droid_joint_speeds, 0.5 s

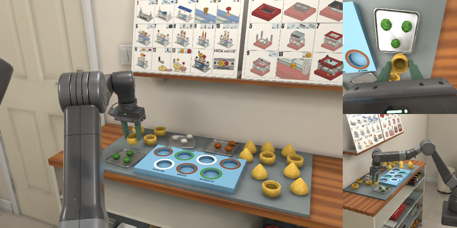R joints -17 45 48 -3 81 29, 701 119 896, 10 -2 -99, 20 98 1, 44. Torso joints 266. Base. Camera -307 -278 1385, 91 22 -35, 22 -98 -4

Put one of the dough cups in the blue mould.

[0.26, -0.40, 0.62, 0.01, -0.23, -0.23, 0.61, 0.000, 0.000, 0.000, 0.000]
